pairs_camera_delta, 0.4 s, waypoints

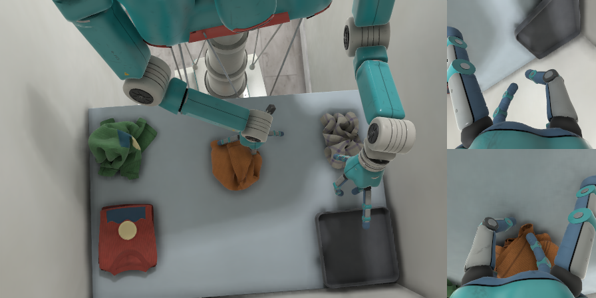R 84 -31 1127, 0 13 99, 15 98 -12, 28, tips 0 -21 123, 96 0 108, 0 21 123, -96 0 109. L 303 103 877, -11 61 79, 98 -6 19, 22, tips 0 17 123, 96 0 109, 0 -18 123, -96 0 109. Base. Camera 1932, 0 -13 -99

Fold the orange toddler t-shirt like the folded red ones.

R: position x=+1 y=+1 z=+5 thumb thumb_x=+0 thumb_y=+0 thumb_z=+1 index index_x=+0 index_y=+0 index_z=+0 middle middle_x=+0 middle_y=+0 middle_z=+0 ring ring_x=-1 ring_y=+0 ring_z=+0 | L: position x=+0 y=+0 z=+0 index index_x=-1 index_y=+0 index_z=+1 middle middle_x=+0 middle_y=+0 middle_z=+0 ring ring_x=+0 ring_y=+0 ring_z=+0 | base forward=+0 left=+0 turn_left=+0.0
